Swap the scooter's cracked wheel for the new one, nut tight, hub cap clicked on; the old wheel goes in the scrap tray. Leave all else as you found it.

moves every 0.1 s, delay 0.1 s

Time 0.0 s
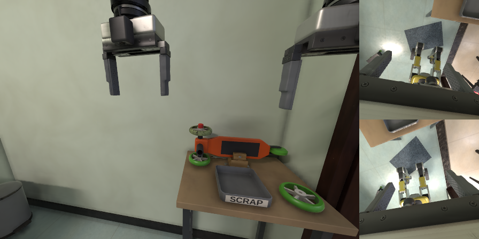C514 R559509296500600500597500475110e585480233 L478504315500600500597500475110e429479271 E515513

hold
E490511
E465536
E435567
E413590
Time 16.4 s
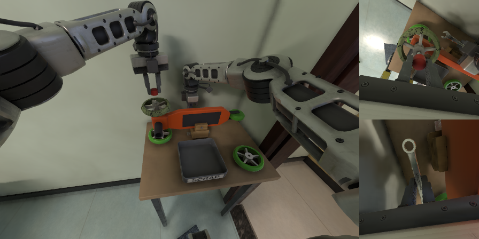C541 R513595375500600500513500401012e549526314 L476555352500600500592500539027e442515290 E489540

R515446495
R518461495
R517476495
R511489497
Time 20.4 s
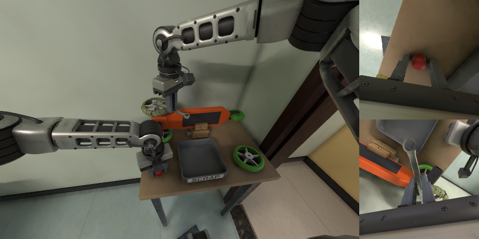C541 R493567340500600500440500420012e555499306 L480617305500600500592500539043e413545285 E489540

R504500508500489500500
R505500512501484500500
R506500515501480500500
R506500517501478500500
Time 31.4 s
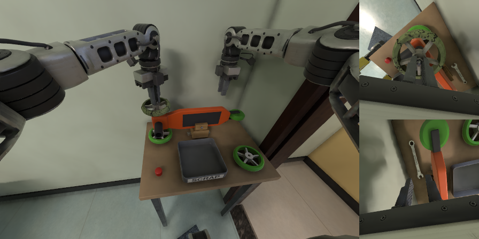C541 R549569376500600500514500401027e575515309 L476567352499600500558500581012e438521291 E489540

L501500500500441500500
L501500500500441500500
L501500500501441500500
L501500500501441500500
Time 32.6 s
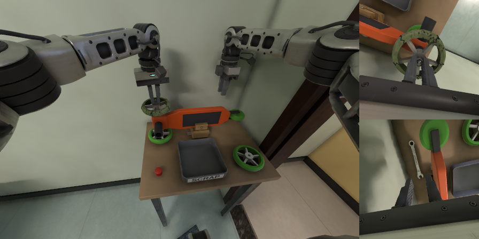C541 R549569376500600500514500401027e575515309 L476567352500600500409500459012e439518291 E489540

L501500501500441500500
L501500501500441500500
L501500500500441500500
L501500500501441500500
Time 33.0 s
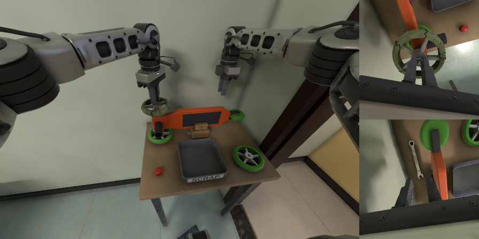C541 R549569377500600500514500401027e575515309 L476567352500600500473500404012e439517291 E489540

L500500500501445499500
L501500500500465499500
L501500500500487500500
hold
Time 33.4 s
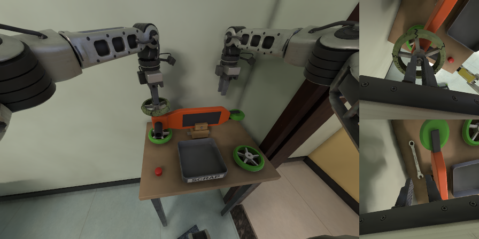C541 R549569376500600500514500401027e575515309 L476567352500600500544500410012e439516290 E489540

hold
L501500500500500500510
L501500500500500500509
hold
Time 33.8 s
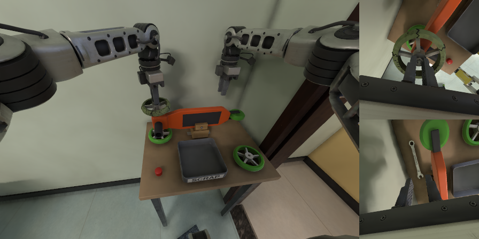C541 R549569376500600500514500401027e575515309 L476567352500600500546500411022e439516290 E489540

hold
L499500500500504500500
L499500500500525500500
L499500500500547500500
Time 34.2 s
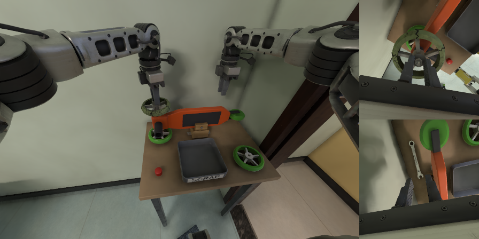C541 R549569376500600500514500401027e575515309 L476567352500600500544500410021e439516290 E489540

L500500500500557500500
L500500500500558500500
L500500500500559500500
L500500500500559500500
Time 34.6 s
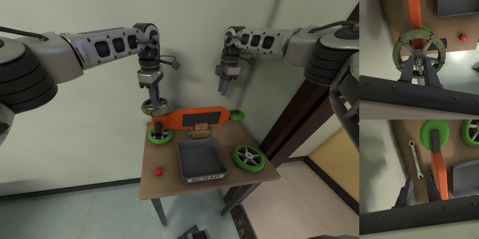C541 R549569376500600500514500401027e575515309 L476567352500600500470500405021e438517291 E489540

L500501500500559500500
L500500500500559500500
L500500500500559500500
L500500500500559500500
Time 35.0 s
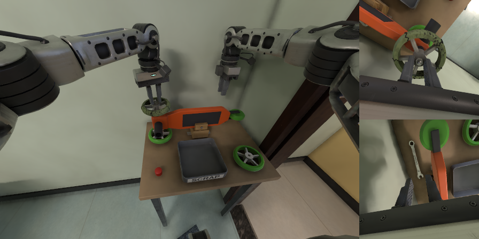C541 R549569376500600500514500401027e575515309 L476567352500600500408500462021e438519291 E489540

L500500500500559500500
L500500500500559500500
L500500500500559500500
L500500500501559500500
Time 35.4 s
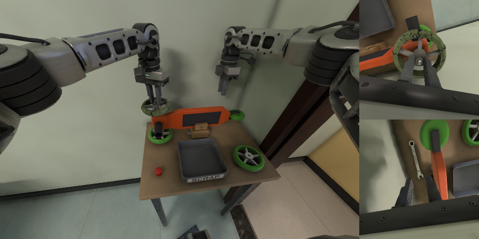C541 R549569376500600500514500401027e575515309 L476567352500600500411500546021e438520291 E489540

L500500500501559500500
L500500500500559500500
L500500500500559500500
L501500501500559500500
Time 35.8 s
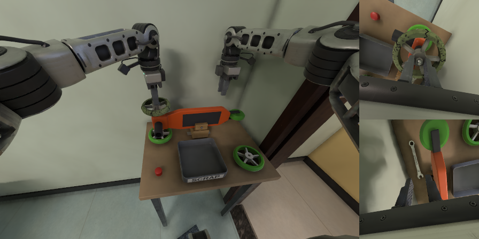C541 R549569376500600500514500401027e575515309 L476567352500600500478500598021e438520291 E489540

L500500501500559500500
L500500500500559501500
L500500500500559500500
L500500500500559500500
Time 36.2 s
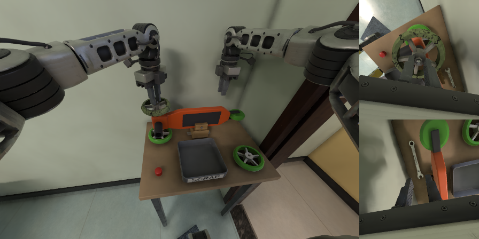C541 R549569376500600500514500401027e575515309 L476567352500600500561500579021e438521291 E489540

L500500500500559500500
L500500500500555500500
L500500500500535500500
L500500500500513500479
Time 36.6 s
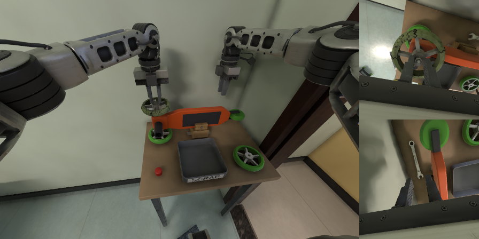C541 R549569376500600500514500401027e575515309 L476567352500600500600500507021e438522291 E489540

hold
L501500500500500500500
hold
L501500500500496500500
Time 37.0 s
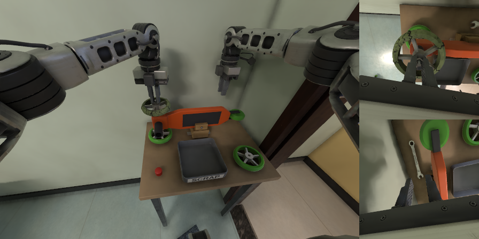C541 R549569376500600500514500401027e575515309 L476567352500600500600500495012e438522291 E489540

L501500500500476500500
L501500500500454500500
L501500500500443500500
L501500500500441500500
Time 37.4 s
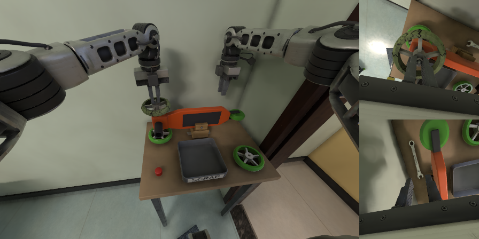C541 R549569376500600500514500401027e575515309 L476567352500600500592500539012e438521291 E489540

L501500500500440500500
L501500500500440500500
L501500500500440500500
L502500500500440500500
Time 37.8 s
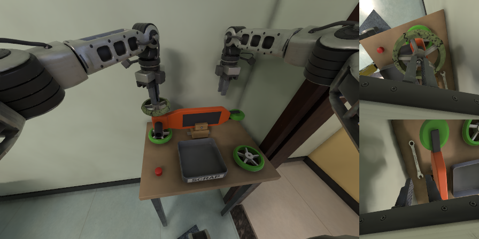C541 R549569376500600500514500401027e575515309 L476566352500600500530500595012e438521291 E489540

L502500500500440500500
L502500500501441500500e499495499
L502500501501441500500
L501500501500440499500
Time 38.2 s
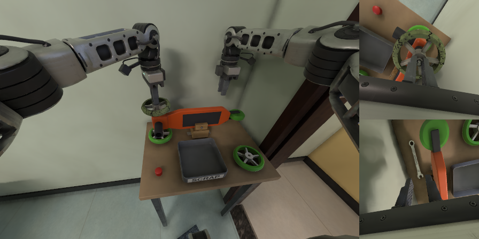C541 R549569376500600500514500401027e575515309 L476567352500600500446500584012e438520291 E489540

L501500501501440499500
L501500501501440500500
L501500501500440500500
L501500501500440500500
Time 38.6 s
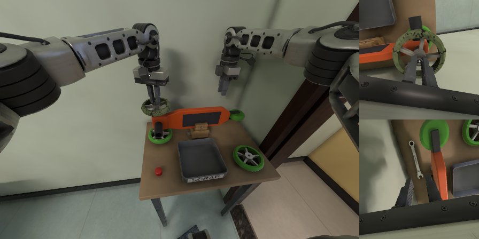C541 R549569376500600500514500401027e575515309 L476567352500600500401500513012e438519291 E489540

L501500501500440500500
L501500501500441500500
L501500501501441500500
L500500501501440500500
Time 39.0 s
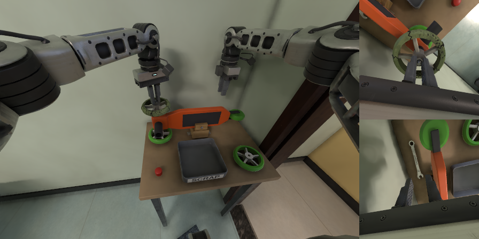C541 R549569376500600500514500401027e575515309 L476567352500600500426500433012e438519291 E489540

L500500501500440500500
L500500501500441500500
L500500501500441500500
L500500500500445500500
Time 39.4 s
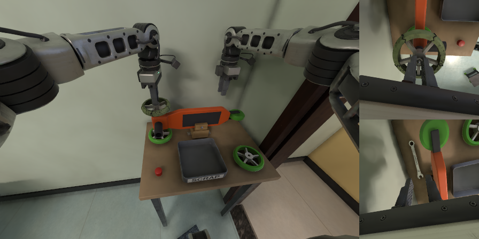C541 R549569376500600500514500401027e575515309 L476566352500600500505500400012e439518291 E489540

L500500500500465500500
L500500500500487500500
hold
L500500500500500500500
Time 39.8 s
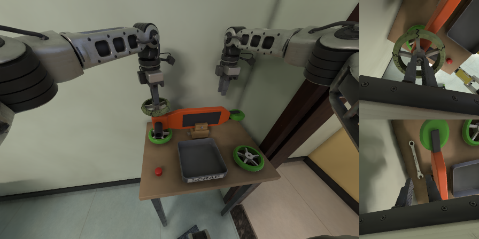C541 R549569376500600500514500401027e575515309 L476566352500600500545500411012e439517290 E489540

L500500500500500500510
L500500500500500500509
hold
hold
L500500500500504500500
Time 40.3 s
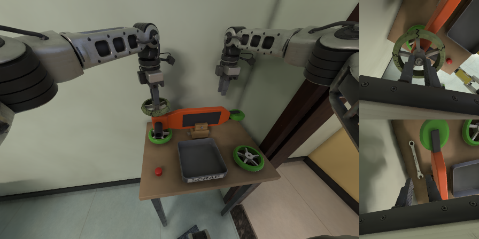C541 R549569376500600500514500401027e575515309 L476566352500600500545500411021e439517290 E489540

L500500500500524500500
L500501500500546500500
L500501500500557500500
L500500500500559500500
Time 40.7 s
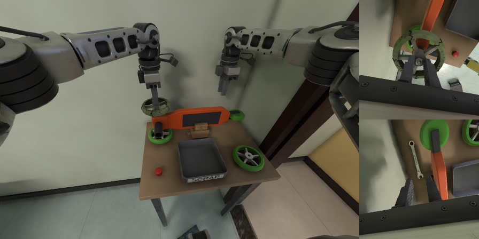C541 R549569376500600500514500401027e575515309 L476567352500600500513500401021e439517291 E489540

L500500500500559500500
L500500500500559500500
L500500500500559500500
L500500500500559500500
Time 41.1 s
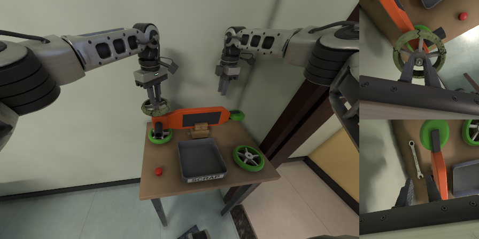C541 R549569376500600500514500401027e575515309 L476567352500600500432500426021e438519291 E489540

L500500500500559500500
L500500500500559500500
L500500500500559500500
L500500500500559500500
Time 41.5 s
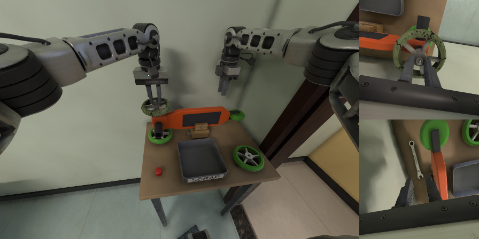C541 R549569376500600500514500401027e575515309 L476567352500600500400500505021e438519291 E489540

L500500500500559500500
L500500500500559500500
L500500500500559500500
L500500500500559500500
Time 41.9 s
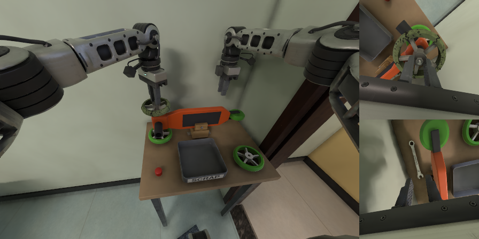C541 R549569376500600500514500401027e575515309 L476567352500600500439500579021e438520291 E489540

L500500500500559500500
L500500500500559500500
L500500500500559500500
L500500500500559500500
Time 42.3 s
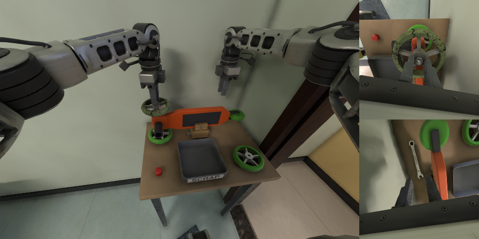C541 R549569376500600500514500401027e575515309 L476567352500600500522500598021e438521291 E489540

L500500500500559500500
L500500500500559500500
L500500500500559500500
L500500500500555500500
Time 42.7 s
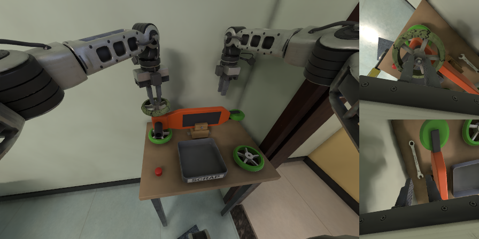C541 R549569376500600500514500401027e575515309 L476567352500600500589500546021e438521291 E489540

L500500500500535500500
L500500500500513500479
hold
hold
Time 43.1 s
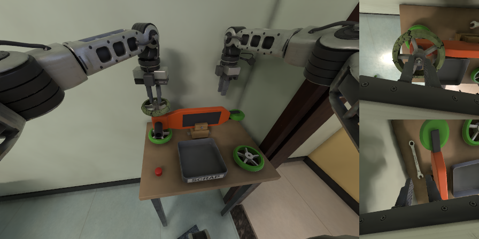C541 R549569376500600500514500401027e575515309 L476566352500600500600500495016e438522291 E489540

hold
L501500500500496500500
L501500500500476500500
L501500500500454500500
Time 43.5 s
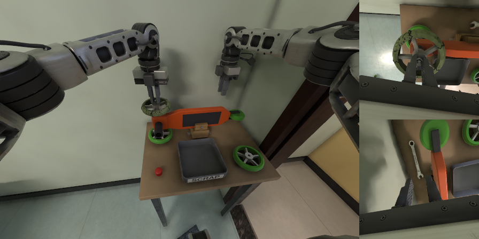C541 R549569376500600500514500401027e575515309 L476566352500600500600500497012e438522291 E489540

L501500500500443500500
L501500500500441500500
L501500500500441500500
L501500500500441499500
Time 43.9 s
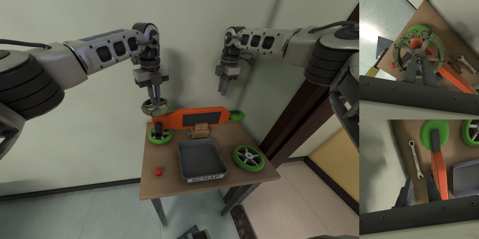C541 R549569376500600500514500401027e575515309 L476566352500600500574500567012e438521291 E489540

L501500500500441499500
L501500500500441500500
L501500500500441500500e501495499
L501500500500441499500
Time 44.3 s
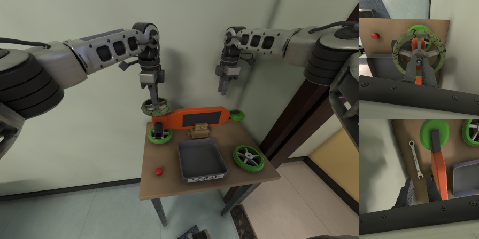C541 R549569376500600500514500401027e575515309 L476566352500600500497500600012e438521291 E489540

L501500500500441499500
L501500500500441500500
L501500501500441500500
L501500501500441500500
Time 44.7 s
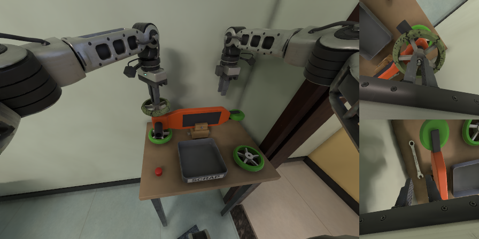C541 R549569376500600500514500401027e575515309 L476566352500600500421500562012e438519291 E489540

L501500501501441500500
L501500501501441500500
L501500501500441500500
L501500501500441500500
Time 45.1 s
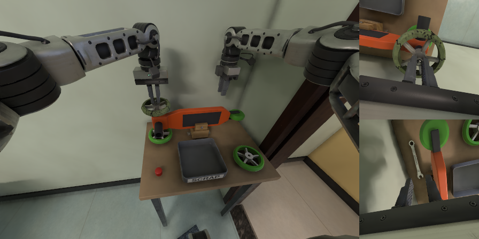C541 R549569376500600500514500401027e575515309 L476566352500600500402500480012e439519291 E489540

L501500501501441500500
L501500501501441500500
L501500500500441500500
L501500500500441499500
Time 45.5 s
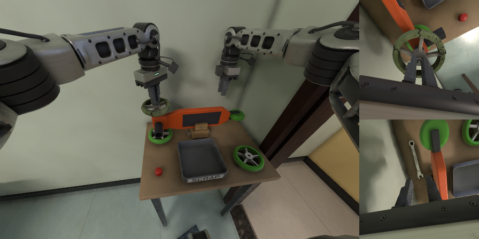C541 R549569376500600500514500401027e575515309 L476566352500600500453500412012e439518291 E489540

L501500500500441499500
L501500500500445500500
L501500500500465500500
L501500500500487500500
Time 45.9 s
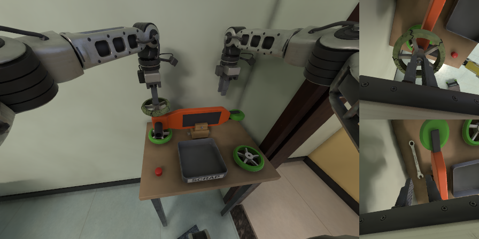C541 R549569376500600500514500401027e575515309 L476566352500600500535500406012e439517290 E489540

hold
hold
L501500500500500500510
L501500500500504500509
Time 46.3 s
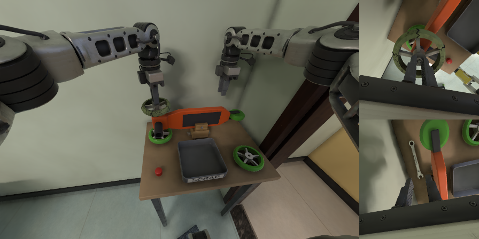C541 R549569376500600500514500401027e575515309 L476566352500600500546500411012e439517290 E489540

L500500500500525500500
L499501500500547500500
L499501500500557500500
L499500500500559500500
